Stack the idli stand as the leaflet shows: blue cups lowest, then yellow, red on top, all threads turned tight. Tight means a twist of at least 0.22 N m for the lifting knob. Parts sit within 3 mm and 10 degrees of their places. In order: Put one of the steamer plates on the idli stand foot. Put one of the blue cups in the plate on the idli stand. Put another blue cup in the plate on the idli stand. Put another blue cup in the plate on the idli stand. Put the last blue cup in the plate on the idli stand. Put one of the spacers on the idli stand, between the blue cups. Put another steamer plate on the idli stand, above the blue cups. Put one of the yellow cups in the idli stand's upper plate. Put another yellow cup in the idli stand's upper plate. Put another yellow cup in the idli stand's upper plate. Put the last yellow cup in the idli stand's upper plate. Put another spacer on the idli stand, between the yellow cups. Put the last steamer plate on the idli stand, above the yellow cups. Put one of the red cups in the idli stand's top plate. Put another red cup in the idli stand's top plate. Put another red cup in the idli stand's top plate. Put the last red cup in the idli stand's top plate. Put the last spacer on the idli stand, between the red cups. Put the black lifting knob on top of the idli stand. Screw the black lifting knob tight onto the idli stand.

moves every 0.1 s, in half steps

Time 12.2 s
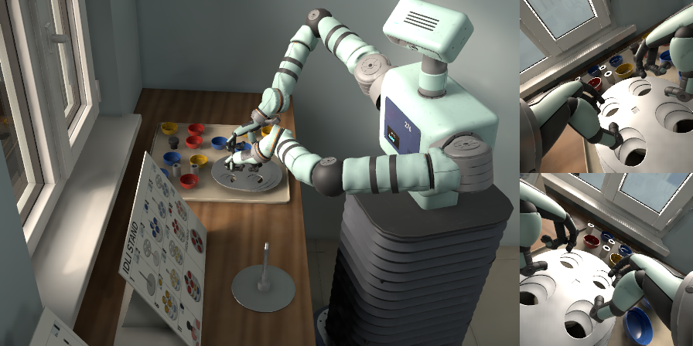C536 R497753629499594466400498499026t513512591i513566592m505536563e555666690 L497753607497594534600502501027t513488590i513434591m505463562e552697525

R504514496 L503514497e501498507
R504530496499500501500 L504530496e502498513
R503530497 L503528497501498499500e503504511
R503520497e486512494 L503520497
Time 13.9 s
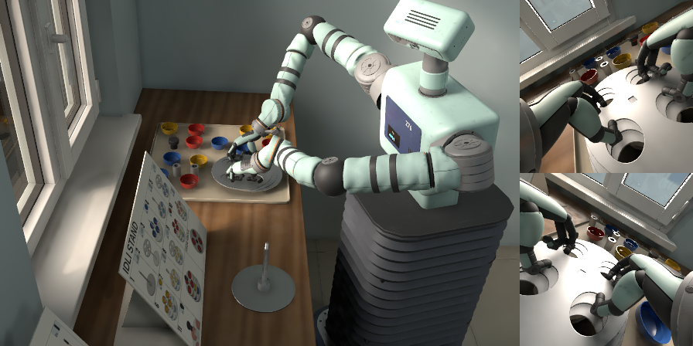C536 R497762628498594465400498499017t514517590i514558592m505536563e551671689 L497762606498594534600502502018t514484590i514442592m505463562e553698527

Rt500502500i500498499m500500499 Lt500498500i500503499m500500499
Rt500504499i501495498m500500497 Lt500495499i501504498m500500497
hold
Rt500504499i501493498m500500497 Lt500495499i501506498m500500497
Rm500500497 Lt500496499m500500497
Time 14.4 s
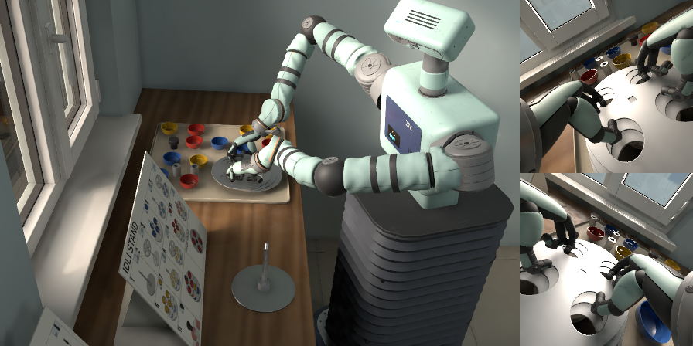C536 R497762628498594465400498499017t514518591i514559592m505536560e551671689 L497762606498594534600502501018t514483591i514442592m505463560e553698527

hold
Rm500500497 Lm500500497
R501492499 L501492499
R501486499 L501486499
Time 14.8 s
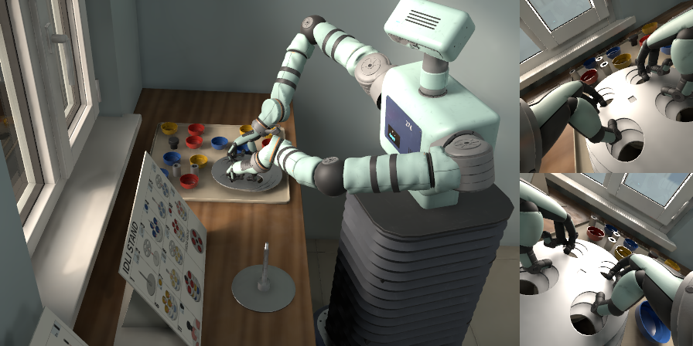C536 R497762628498594465400498499017t514518591i514559592m505537557e551671689 L497762606498594534600502501017t514482591i514442592m505463557e553698527

R501478499m500500498 L503478500m500500498
R503472497t500503498i501495498 L504472499t501497498i501506498m500500498
R503470497t500502498i501496498m500501499 L504470499t500499499i500504499m500499498
R503472497m500501501 L504474499t500498498m500499500
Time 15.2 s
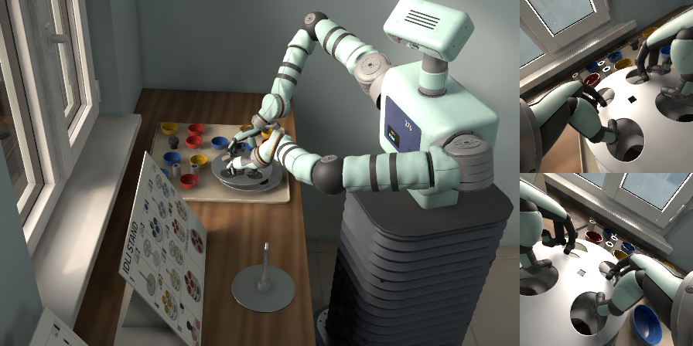C536 R497757628498594465400498499017t514518591i514559592m505537555e553668689 L497757606498594534600502501018t514482591i514442592m505463554e552696526

R503482497t500501499 L503482500i501506498m500500501
Rm500500502
R501496499
Lt500497499
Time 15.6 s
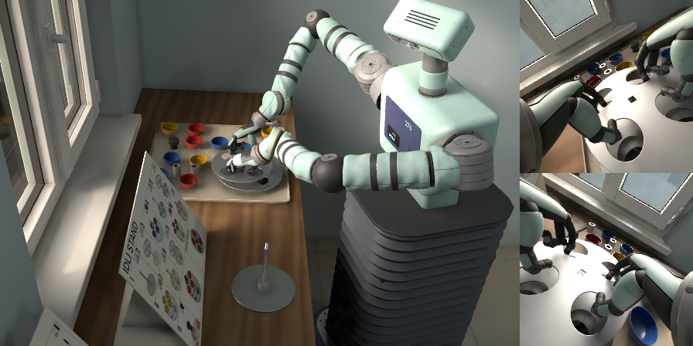C536 R497755628498594465400498499017t514518591i514559592m505537556e554666690 L497755606498594534600502502018t514482591i514442592m505463555e552695525

Rt500502499i500495498 Lm500500499
hold
Li501507497
Lm500499499
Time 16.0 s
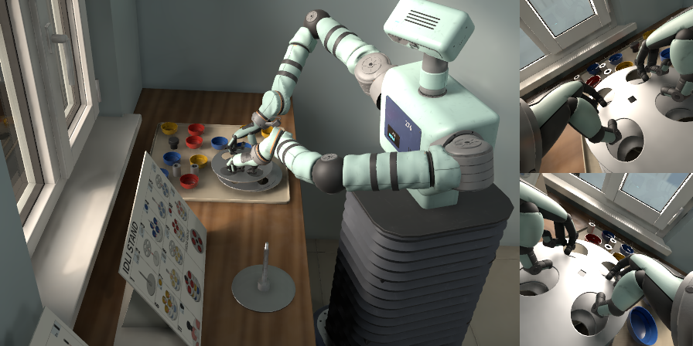C536 R497755628498594465400498499017t513518591i514559592m505537557e554666690 L497755606498594534600502502018t513482591i514442592m505463554e552695526

R503494497 L503494494i501506498
R503476483 L505476480500498500500t500499499i500504499m500500501
R505458463500498500500i501496499 L508460463m500501502
R509454436500494500500 L512454436500496500500i501504498m500501503e482472432
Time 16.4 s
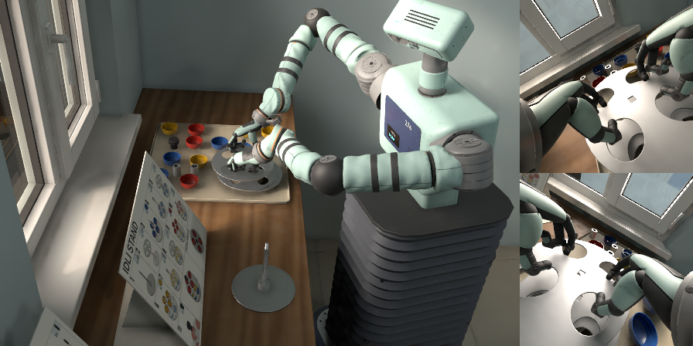C536 R498750623499594465400498497017t513518591i514559592m505537557e553665689 L498750601497594534600502503018t514482591i514442593m505463555e550693520

R512456414500494500500 L516456412500494500500i501505498e485468410
R513460401500494500500i500495499 L517460399500494500500t500498499m500500501e493470404
R512464397500494500500i500494498e437510458 L516464398499494499500t500497498i501506497m500500499
R513466398500494500500t500503499i501494498m500500499e433508448 L519466398499494499500
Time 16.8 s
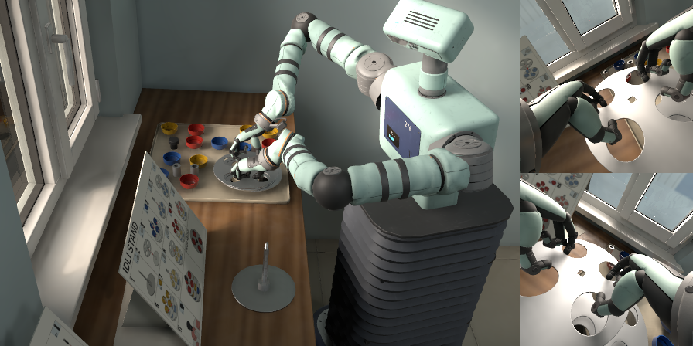C536 R500742601500594465400498493017t513518591i514559592m505537557e544667683 L502742580495594534600503508017t514482591i514442592m505463556e549686499

R515466399500492500500m500500498 L520468399499494499500t500496498i501507497m500500498
R515468397500492500500t500504498i501493497 L519468398499494499500
R513466398499494501500m500500498 L517466397501494499500m500499498
R513466398499494501500m500500498e441502423 L519468398501494499500
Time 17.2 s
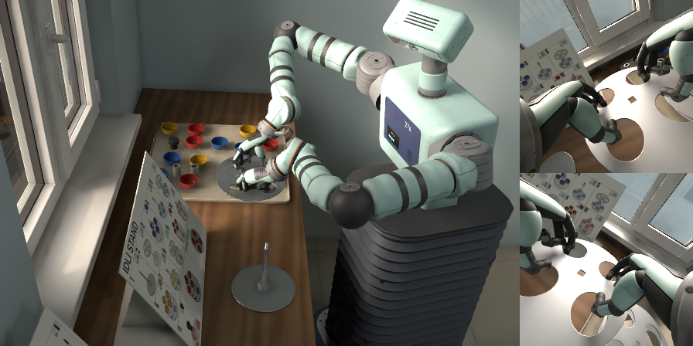C536 R503735579502594466401498488017t514518591i514559592m505537555e530669669 L506735558493594535599502513018t514482591i514442592m505463554e555681478

R513466398500492500500e446494416 L519468398499494499500
R513464398500492500500e451492410 L519466398499494499500
R513466398500494500500e458492406 L517466399499494499500
R513466398499494501500e467492403 L517466399499494499500
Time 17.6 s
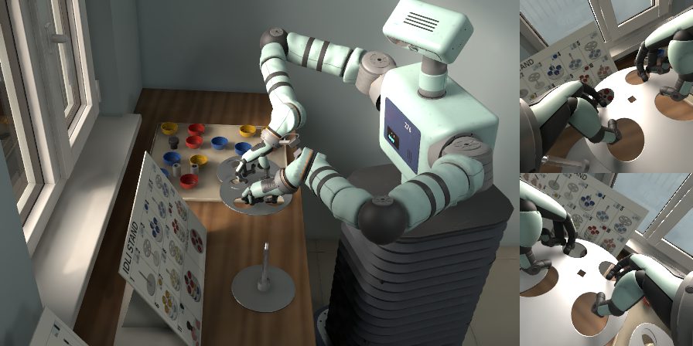C536 R506728557504594466402498483017t513518591i514559592m505537553e520667649 L510728535492594534598502517018t514482591i514442592m505462553e567674461

R515464399499492501500 L517464399500494500500
R515466399497492500500 L520468399500492500500
R513466398497494500500 L517468399499492499500
R513468401500494500500 L517468399499494499500
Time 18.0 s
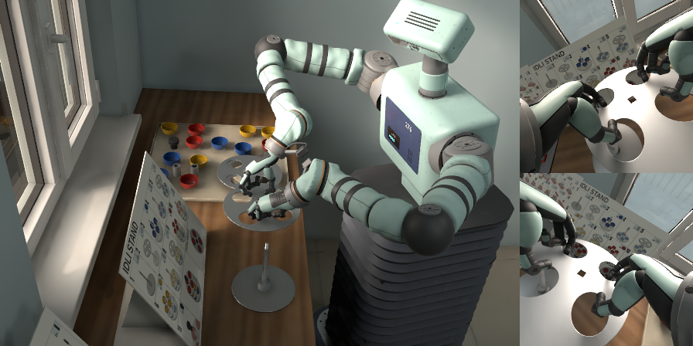C536 R509722534506594466402498478017t513518591i514559592m505537553e516665628 L514722513490594533597502523018t513482591i514442592m505462553e584668447

R512472402500494500500 L518470402500494500500e579468463
R512486411499494501500 L516486412500494500500
R511502426499494501500e506510431 L513502426499494499500
R507516450e505516452 L509518448
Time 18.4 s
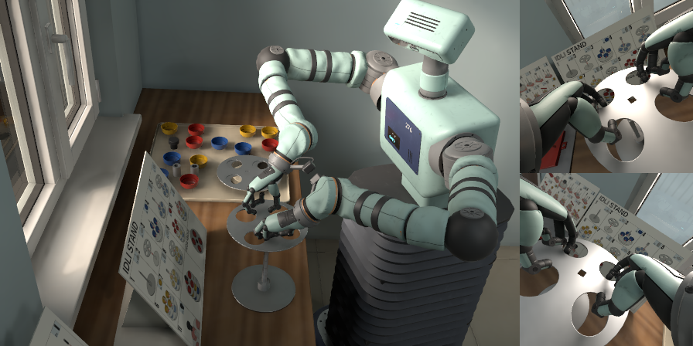C536 R512721515507594467404498474017t513518591i514559592m505537553e517664610 L517721495489594533596502527018t513482591i514442592m505462553e600663441

R504526473497498500500e503524469 L504528470500498500500
R503534489 L503534486
R501532496 L503530494
R501518501 L503518500
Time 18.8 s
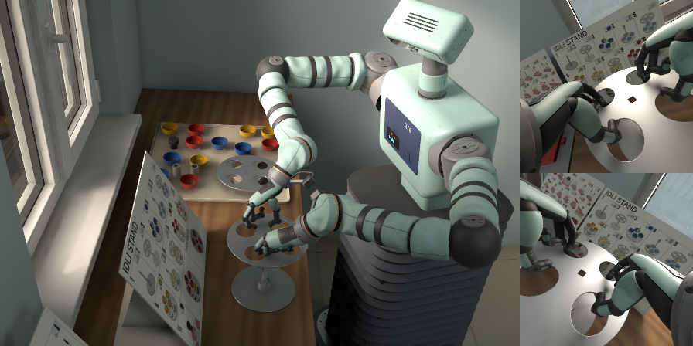C536 R512728512508594466404498473017t513518591i514559592m505537553e517670605 L518727491489594533596502527018t514482591i514442592m505462553e602666439

hold
hold
hold
hold
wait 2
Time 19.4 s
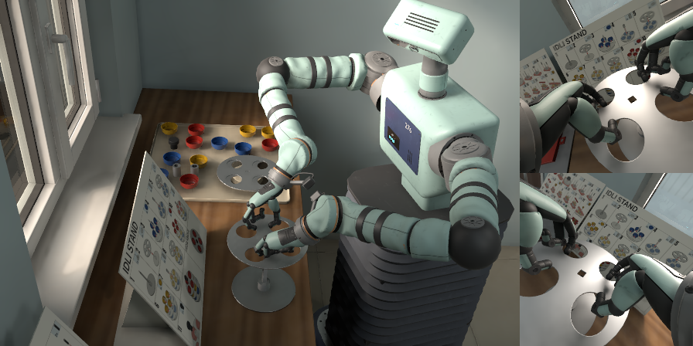C536 R512728512508594466404498473017t513518591i514559592m505537553e517670605 L518728491489594533596502527018t514482591i514442592m505462553e602667439

R501498504 L500496503
R501498507 L501496504
L501496504
hold
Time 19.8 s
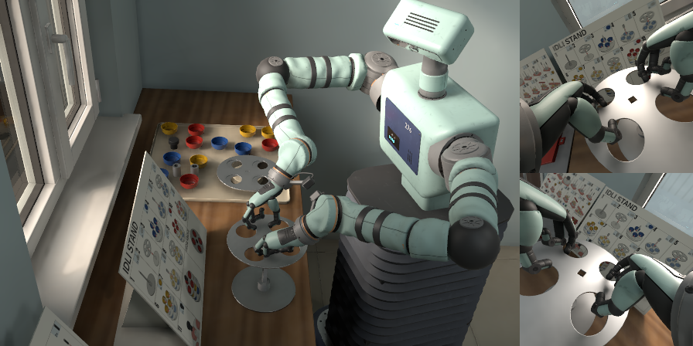C536 R512729513508594466404498473017t514518591i514559592m505537553e517670606 L518728492489594533596502527018t514482591i514442592m505462553e602667439

hold
R501502501503502503500 L501504501
R501510501504502501500 L501512501503500500500
R500512503 L501514501
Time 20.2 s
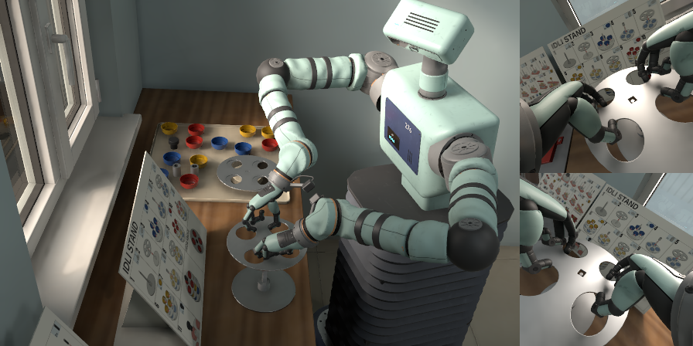C536 R512730513507594468404498474017t514518591i514559592m505537553e517671604 L517730492489593534596502527018t514482591i514442592m505462553e602668439

R501512504 L500512503
R501512504 L500512503
R501510504 L503510503
R503504503 L503504503
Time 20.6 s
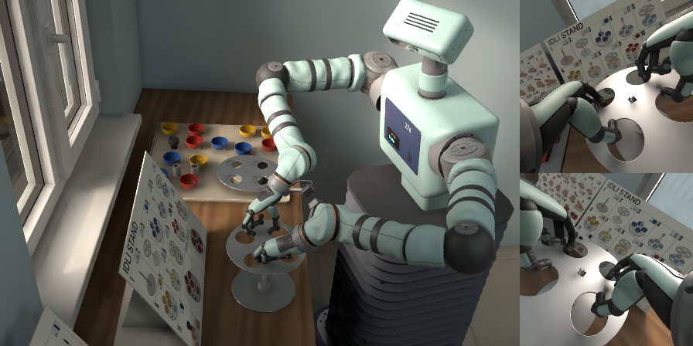C536 R512734513507594468404498474017t514518591i514559592m505537553e517673604 L517734492489593534596501527018t514482591i514442592m505462553e601670439

hold
hold
L501496501
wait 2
R503500503501500501500 L503500503501500501500
R503502503 L503504503
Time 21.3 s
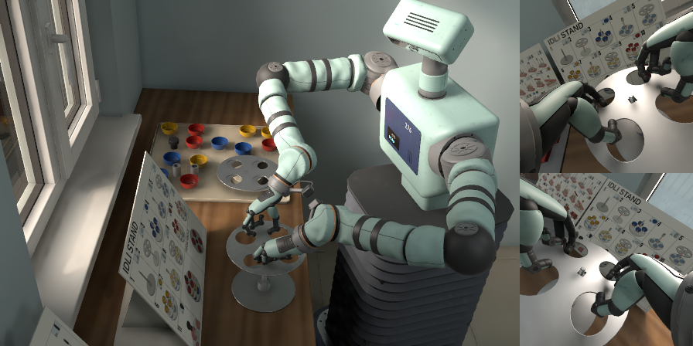C536 R512734513506595468404498474017t514518591i514559592m505537553e517673604 L517734492489593535596502527018t514482591i514442592m505462553e601671439

R501504501 L501504501
R500504503 L501504501
hold
hold
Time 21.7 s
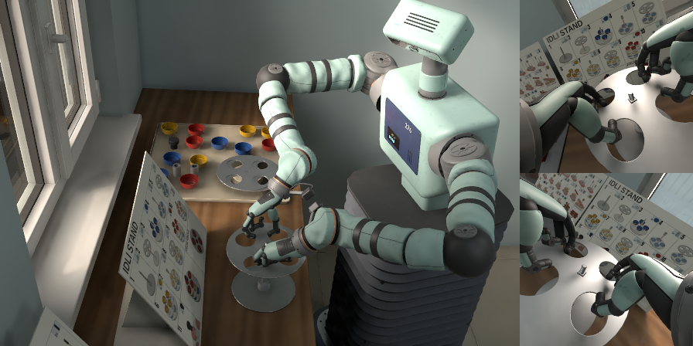C536 R512736513506595469404498474017t514518591i514559592m505537553e517674604 L517736492489593535596502527018t514482591i514442592m505462553e601672439

hold
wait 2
R503514503 L501514501
R501534504 L501532501
R500548503 L501548501
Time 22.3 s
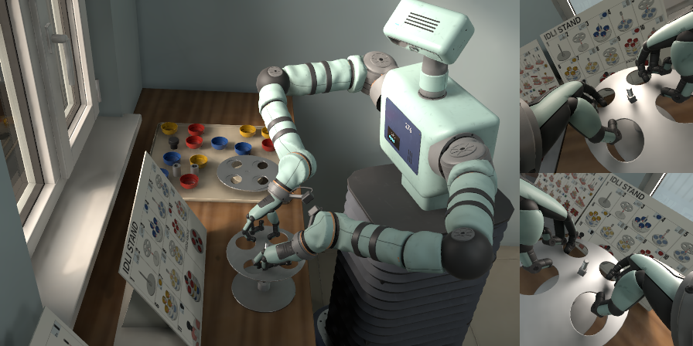C536 R512739513506595469404498474017t514518591i514559592m505537553e517677603 L517740492489593535596502527018t514482591i514442592m505462553e600674439

R503558503 L501558501
R503562503e506542491 L503562503
R501562504e508540491 L503562503499502501500
R503556503e510542493 L503556503
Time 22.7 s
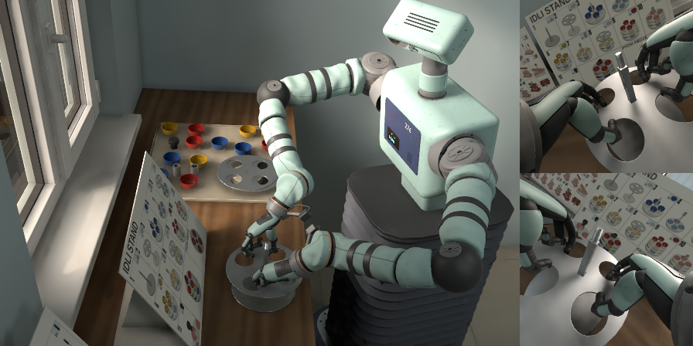C536 R512754513506595469404498474017t514518591i514559592m505537553e519686602 L517754492489593535597502526018t514482591i514442592m505462553e598684440

R503548503e508538494 L503546503
R503534503e506526494 L503532503
R500518503t500503498i501495498 L501518501t500497498i501505498
R501508504t500501500i500498500 L501508501t500499500i500502500
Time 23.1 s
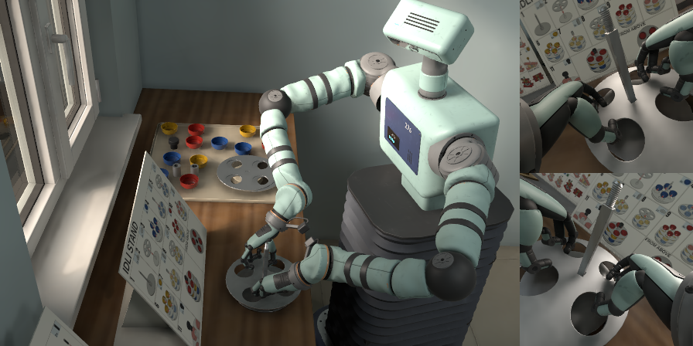C536 R512762513506595468404498474017t514518591i514559592m505537553e520692601 L517762492489593535597502526018t514482591i514442592m505462553e598689441

R503502503t500499500i500501500 Lt500501500i500499500
Rt500498500i500501500 Lt500502500i500499500
Rt500497500i500502500 Lt500503500i500498500
Rt499497500i499503500 Lt499503500i499497500
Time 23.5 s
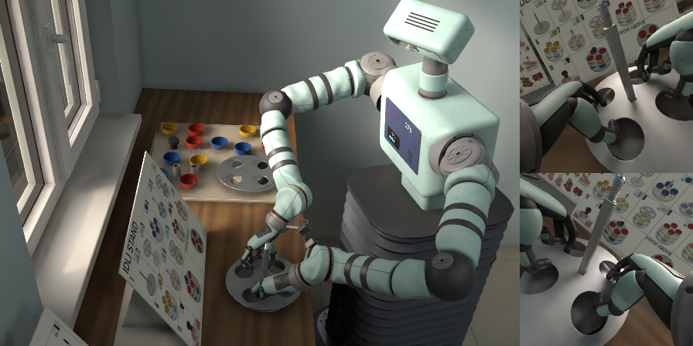C536 R512763513506595468404498474019t514517591i514560592m505537553e520693601 L518763492489593535597502526020t514484591i514441592m505462553e598690441

Rt499495500i499507500m500500501 Lt499505500i499493500m500500501
Rm500499505 L500496503i499494499m500501504
R501494504t500498499i500504499m500499506 L500494503t500502499m500500505
R500484503m500499506 L503484503m500500505
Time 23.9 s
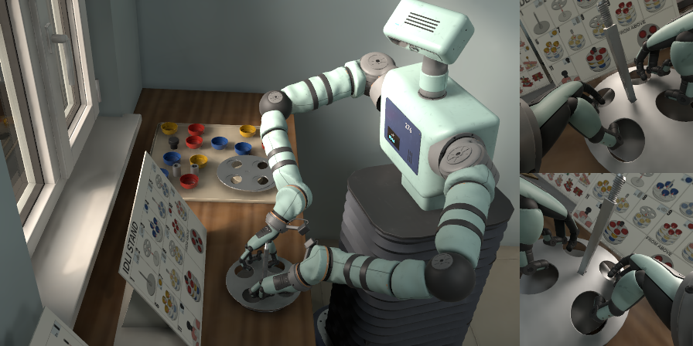C536 R512763513506595469404498474026t513512591i513566592m505536557e520693601 L517763492489593535597502526027t513488591i513434592m505463556e598690441

R501470501m500500505 L503472503m500500505
R503460503 L501460501m500501504e496470499
R503458503 L501456501m500501503
R501470501 L503472503
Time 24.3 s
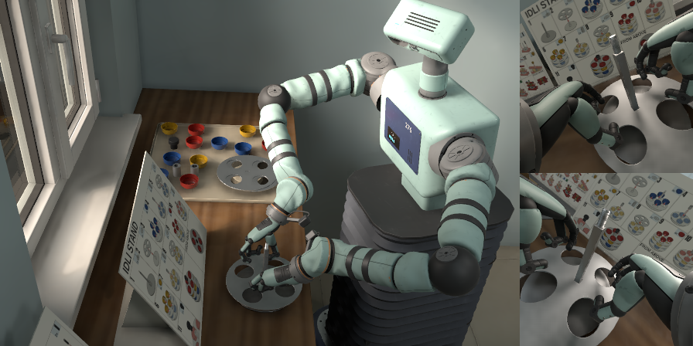C536 R512755513506595468404497474026t513512590i513566591m505536562e519688602 L517755492488593535597502526027t514488590i513434591m505464561e598684440

L500490503
hold
L501496501
L503496503
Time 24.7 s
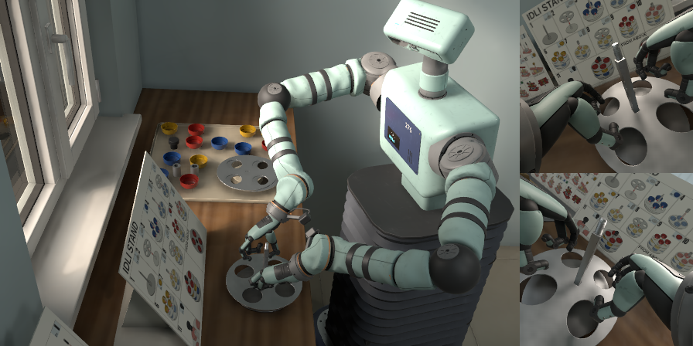C536 R512754513506595469404498474026t513512590i513566591m505536562e519687602 L517755492489593535597502526027t514488590i513434591m505464562e598684440

Rt501499504i500503505m500500504
Rt501494509i500510511m499505519
Rt500486513i502518512m498524537
Rt497480510i503519508m498544538
